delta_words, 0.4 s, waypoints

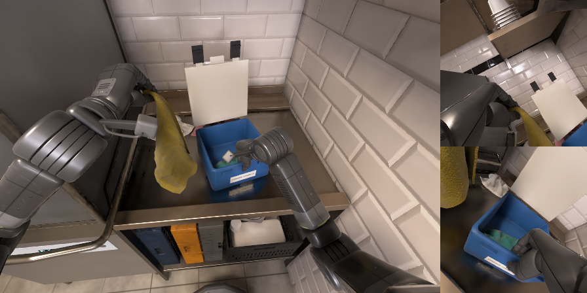R 78 514 408, 0 100 0, -29 0 96, 4, tips 14 35 124, 18 53 124, 3 55 125, -13 55 122, -28 55 110. L -156 225 382, 17 66 73, 7 73 -68, 0, tips 15 -41 125, 22 -52 126, 3 -50 126, -12 -47 122, -28 -49 109. Base. Head -6 46. Camera 1476, 0 72 70, 100 0 0

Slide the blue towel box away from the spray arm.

R right 40 up 1 away 15 cw 3 close 4t505536482i502488496m501493497r501493497l501497499 L right 0t505460479i496524488m502511494r500499500l500500500 B500500500 E500500
